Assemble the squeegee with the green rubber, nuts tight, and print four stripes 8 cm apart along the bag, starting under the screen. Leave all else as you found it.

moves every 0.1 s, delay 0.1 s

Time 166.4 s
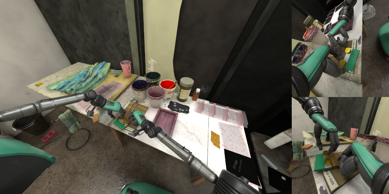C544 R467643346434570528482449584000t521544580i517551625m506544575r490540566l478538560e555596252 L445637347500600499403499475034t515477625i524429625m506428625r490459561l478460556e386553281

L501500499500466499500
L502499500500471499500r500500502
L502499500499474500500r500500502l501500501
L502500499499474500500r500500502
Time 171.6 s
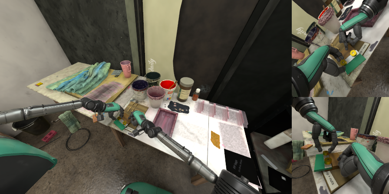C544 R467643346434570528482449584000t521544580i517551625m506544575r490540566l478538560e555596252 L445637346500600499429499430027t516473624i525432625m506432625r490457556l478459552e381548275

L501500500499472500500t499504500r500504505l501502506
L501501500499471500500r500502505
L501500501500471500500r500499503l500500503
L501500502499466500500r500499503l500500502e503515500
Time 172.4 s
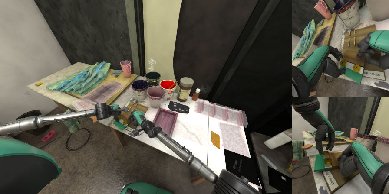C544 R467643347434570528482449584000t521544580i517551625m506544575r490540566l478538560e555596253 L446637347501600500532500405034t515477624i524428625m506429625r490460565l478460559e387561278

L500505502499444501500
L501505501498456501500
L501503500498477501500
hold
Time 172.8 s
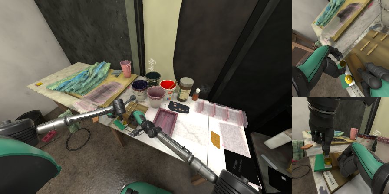C544 R467643346434569528482449584000t521544580i517551625m506544575r490540566l478538560e555596252 L446639347500600500580500440034t515477624i524428625m506429625r490460566l478460559e398573284

hold
hold
L500504500500499500500t500496500i500505500m500505500
L500507499t500490500i500510500m500511500
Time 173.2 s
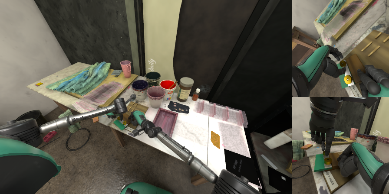C544 R467643347434570528482449584000t521544580i517551625m506544575r490540566l478538560e555596252 L446639347500600499580500440034t515477624i524428625m506429625r490460566l478460559e398573284

L500506499500501500500t500496500i500501500m500502500
L500502500500507500500t501482495i499508498m500507497r500500498l501500498
L500501501500517500500t500495499i499503499m500503499r499500500l501501500
L499500500501527500500t502481494i499512498m500511497r500500498l500500499
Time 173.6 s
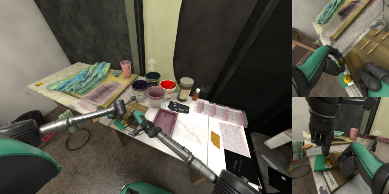C544 R467643346434570528482449584000t521544580i517551625m506544575r490540566l478538560e555596252 L446641346500600500576500435019t515469623i523435625m506436624r490460565l479460558e398573283

L499500500501532500500t504469486i498518494m499517493r500500497l500500498
L500501500500533500500t505461480i497521492m499519491
L500500500500532500500t503463481i497520492r500500497l501499498
L500500499500532499500t502464482r500500497l501499498
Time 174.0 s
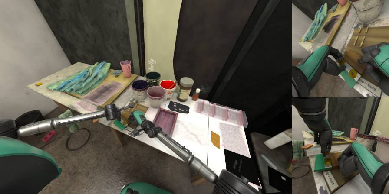C544 R467643347434570528482449584000t521544580i517551625m506544575r490540566l478538560e555596253 L446641346499600500535500406015t518467623i523436625m506439624r490460562l479460556e388563278

L500500499501532499500t501466484m499516493l501499498
L501500499501530499500t500470486i497518493m499515493r500500497l500500498
L501500500500520500500t499473488i497516494m500513494l500500498
Lt498476490i497515495m501512495r500499497l500500498
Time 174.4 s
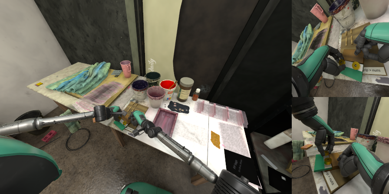C544 R467643346434570528482449584000t521544580i517550625m506544575r490540566l478538560e555596252 L445641346499600500497500400015t518467623i525436625m505439624r490460559l479460554e383556275

Lt498478492i497514496m501511496l500499498
Lt497479492i498513496m500510496
L501500500500500499500t497485495i498510497m500508497
L501501500500501499500t499495499i500504499m500503499
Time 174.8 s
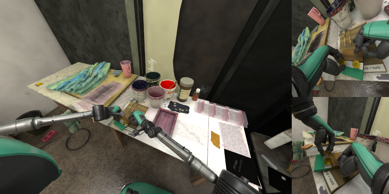C544 R467643346434570528482449584000t521544580i517550625m506544575r490540566l478538560e555596252 L445641346500600500495500400016t518468623i524435626m505438625r491459557l478459552e383556275

L501500500500499500500t500501500i500499500m500500499r500500501l500501501
L501496500499483500500m500499500e505505506
L501492500499465499500t500501500i500498500m500498500
L502492501499455499500t500502500m500499500
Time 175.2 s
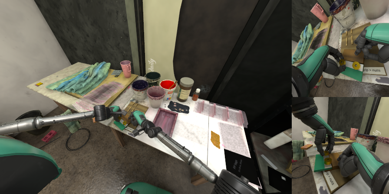C544 R467643347434570528482449584000t521544580i517550625m506544575r490540566l478538560e555596253 L446639346500600500517500402020t518469624i524433626m505435626r491459558l478460553e385558276

Ri499501500 L501496502499453500500t500506499i500495499m500495499r500501501l501500501
L500501503499452501500t498508501m501493500r500500503l501501504
L500505502499455501500i500497500r500501504
L500504501499471500500l500500503
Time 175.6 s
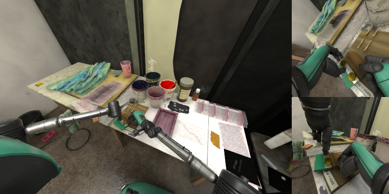C544 R467643347434570528482449584000t521544580i517551625m506544575r490540566l478538560e555596253 L446639346500600500574500432033t516477624i524429625m506429625r491459560l479460556e396571282

Lt499501500l500500503
Lr499500502l500500502
L500500500500499501500
Lt499500500r500500502l500500501
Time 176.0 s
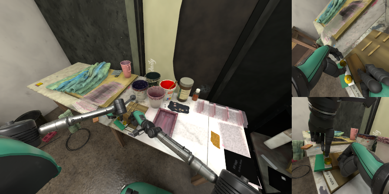C544 R467643347434570528482449584000t521544580i517551625m506544575r490540566l478538560e555596253 L446639346500600500580500440034t516478624i524429625m506429625r490460563l479460558e398573283

Lr500500502
L500501501t499497500i500503500m500503500r500500503l500501501
L500504502500499500500t500492500i500509500m500508500
L500506502t500496499i499503499m500502499r500500501e502500503
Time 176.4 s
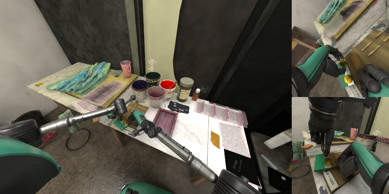C544 R467643347434570528482449584000t521544580i517551625m506544575r490540566l478538560e555596253 L446640346500600500581500441028t515475624i524432626m506432625r490460566l478461559e399574284

L500505501499501499500t502482495i498509498m500508497r500499498l501499498
L500501501500506499500t500497500i500504500m500504500r500499500l501500500
L499500501500518500500t500503501i500502501m500503501
L499500500500529501500t500492498i500503499m500502499
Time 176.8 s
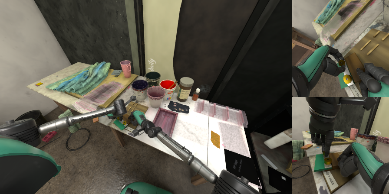C544 R467643346434570528482449584000t521544580i517551625m506544575r490540566l478538560e555597252 L446640347500600500573500432021t516472624i524436626m506436625r490459566l479461559e396571283

L500501499500534500500t502474490i498510496m500508496r500500497l500499498
L500501499501535500500t504461481i497517493m499515492l500500497
L500500500501535500500i497518493l501500497
L500500500501535499500t502463481i497522491m499517492r500500497l501500498
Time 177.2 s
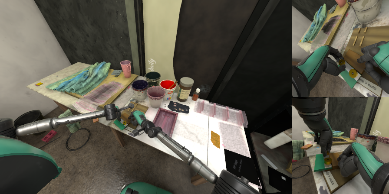C544 R467643346434570528482449584000t521544580i517551625m506544575r490540566l478538560e555596252 L446641346499600500532500405015t519467623i522435625m505439623r490459563l479461557e388562278

L500500501500535499500t500464482i498523491r500500497l501499498
L500499500501533499500t498465482m501515493l500500498
L501499500501521499500t496467484i499522492m501512495r500500497l500500498
Lt494469486i498520492m501511495l500500498
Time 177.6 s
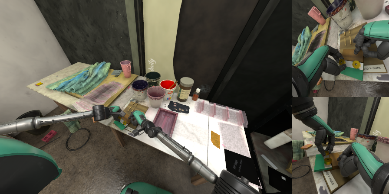C544 R467643346434570528482449584000t521544580i517550625m506544575r490540566l478538560e555597252 L445641346500600500490500400014t522467623i524435625m506440624r490460560l479461554e383555274

Lt493472488i497519494m500510496r500499497l500499498
Lt492475489i497517494m500509496l500499498
Lt495482493i498513496m500506497
L502500500499502500500t498493498i500504499m500503499r500500501l500500501
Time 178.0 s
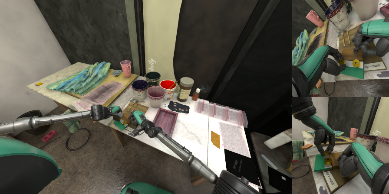C544 R467643346434570528482449584000t521544580i517550625m506544575r490540566l478538560e555597252 L445640346500600500489500401015t521467623i523435626m505439624r490459557l479459552e383554274

L502499500499499500500t501500500i501500500m500500499r500501501
L502495500499482500500t500501500i501499500m500499500
Ri499502500 L502492501499463500500t500501500i501499500m500498500l500501500e511516510
L502492502499453500500t500502499i500498499
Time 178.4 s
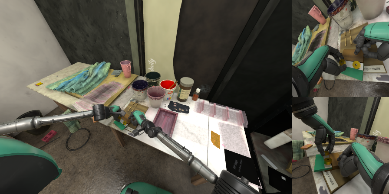C544 R467643347434570528482449584000t521544580i517551625m506544575r490540566l478538560e555596252 L446639346500600499513499401019t521469624i525433626m505436625r490460558l478460553e385557276

L501495503499450500500t499507500i500495500m500496500r500500501l500501501
L500502502499449500500t497508501m501494501r500500503l500500503
L500504502499452500500t495507501i499497500m501494500r500501504
L500504501500469501500m501496500l501500502
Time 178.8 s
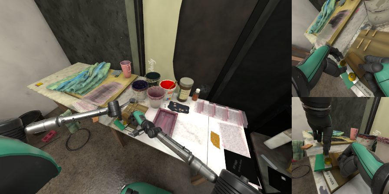C544 R467643347434570528482449584000t521544580i517551625m506544575r490540566l478538560e555596253 L446639347501600500573499432031t519476624i524429626m506431625r491460561l478461555e396571283

Lt497502500r500500502l501500502
L499500500500497501500r500500502
Lt499500500l500500502
L500500501r500500502l500500502
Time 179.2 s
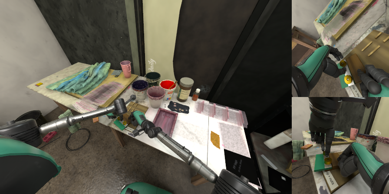C544 R467643347434570528482449584000t521544580i517551625m506544575r490540566l478538560e555596253 L446639346500600500580500440034t516478624i523429625m506429625r491461564l479461557e398573284

Ri500501500 Lt499500500
Ll500500502
L500502501t499495500i500505500m500505500r499499501
L500506501500498500500t500490500i500511500m500510500
L501507500500500500500t500495500i500502500m500502500
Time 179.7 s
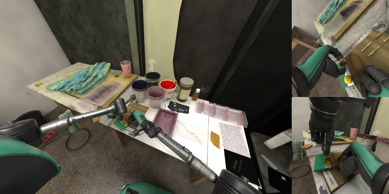C544 R467643347434570528482449584000t521544580i517551625m506544575r490540566l478538560e555596253 L446639347500600500581500441029t515476624i524431625m506431625r490460565l479461560e399574284

Ri499500499 L501504500500503500500t502482495i499509497m500508497r500500498l500500498e497497501
Ri499500499 L500501500500511500500t504469487i498514495m499513494r500500497
Ri499500499 L499500501500521500500t505461480i497520492m499519491l501500497
L499500501500527500500r500500497l501499497
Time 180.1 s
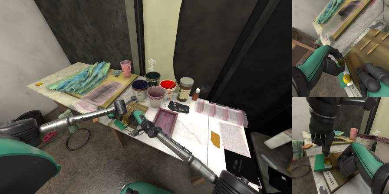C544 R467643346434570528482449584000t521544580i517551625m506544575r490540566l478538560e555597252 L446640346500600500574500433016t516468623i523436625m506437624r490460564l478461558e395571283

L499500500500529500500t504463481i497520492m500518492r500500497
L500500500501530500500t502463481i498521492l501500498
L500500500501531499500t499464482m499516493r500499497l500500498
L501500500500531499500t495466484i498520493m498513494l500500498
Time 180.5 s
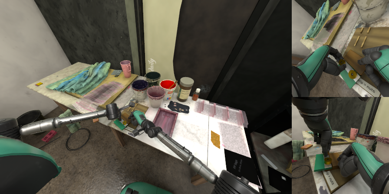C544 R467643347434570528482449584000t521544580i517551625m506544575r490540566l478538560e555597252 L445641346499600500540500408014t523467623i523436625m507440623r490460561l479460555e388563278

L502500500500530499500t492469486i498520493m499511495r500499497l500500498
L502500500500530500500t490473488i499519494m501508496l500499498
L502500499501530500500t488476490i500518494m501507497r500499498l500499498
L502500499501524499500t486478491m501507497
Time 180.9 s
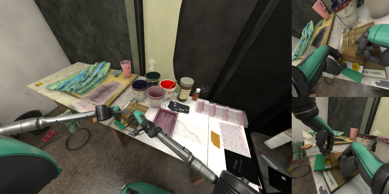C544 R467643346434570528482449584000t521544580i517551625m506544575r490540566l478538560e555597252 L445641346499600500498500400013t524465623i524435625m505440624r490459558l478459553e383555275

L502499500500513499500t485481492i497516495m501507497r500499499l500499499
Lt484484493i497514495m501507497r500499499l500499499
L502500500t484485493m502506497
Ri499501500
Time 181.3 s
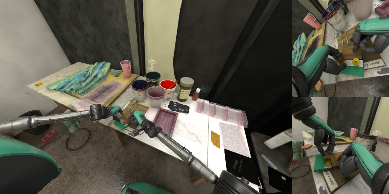C544 R467643346434570528482449584000t521544580i517550625m506544575r490540566l478538560e555597252 L445641346500600500482500402013t523465623i524435625m504439624r490458556l478458551e383553274

Lt493492497i499507498m501503498
L502500499500502499500t501499500i500500501m499500500
L502497499499492499500t501500500i500499500m499500500
L502492500499471500500t500501500i500499500m500498500
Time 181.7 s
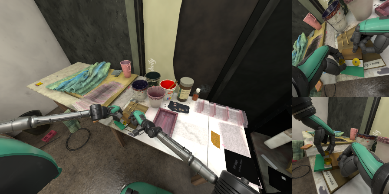C544 R467643346434570528482449584000t521544580i517550625m506544575r490540566l478538560e555597252 L445640346500600500482500402015t524466623i525433626m504439624r490458556l478458551e383554274

L502491501499454500500t499502500i500499499m500498500e514521513
Ri499501500 L501493502499447500500t500503500i500498500m500498500
L500498503499446500500t497508501i499494500m501493500r500502503l500500502
L500504503499446500500t494508501i499497500r500502506l501502505
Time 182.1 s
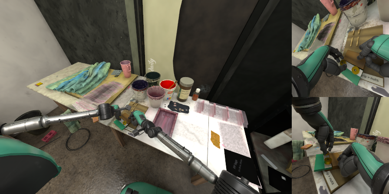C544 R467643346434570528482449584000t521544580i517551625m506544575r490540566l478538560e555597252 L446637346501600500544500410021t523469623i525431626m504435625r490458556l478458551e390564280

L500505502499458501500t493507501m502495501r500501505l501504505
L500503501499478501500r500500503l501502505
Lt497502500r500500502l500500503
L499500500r500500502l500500503
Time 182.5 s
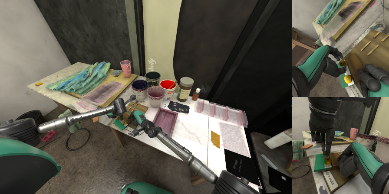C544 R467643346434569528482449584000t521544580i517551625m506544575r490540566l478538560e555597252 L446639346500600500580500440033t517477624i524429626m506429626r490459562l479461557e398572284

Lt499501500r500500502
L500502501500499500500t499494500i500506500m500506500r500500503
L499505501500498500500t499490500i500511500
L499506500500499501500t500493500i500506500m500506500
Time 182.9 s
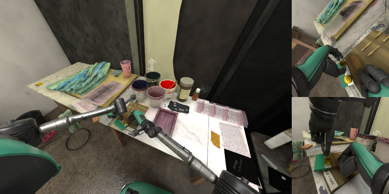C544 R467643346434570528482449584000t521544580i517551625m506544575r490540566l478538560e555597252 L446639346500600500581500441028t515475624i524431626m506432626r490460565l478461559e398573284

L500504500500503501500t500496500i500506500m500506500
L500502500500511500500t501494498i499504498m500504498
L500502500500521500500t502480493i498511496m500509495r500500498l501499498
L500502500500527500500t504468485i497517493m500514492r500500497e481480493
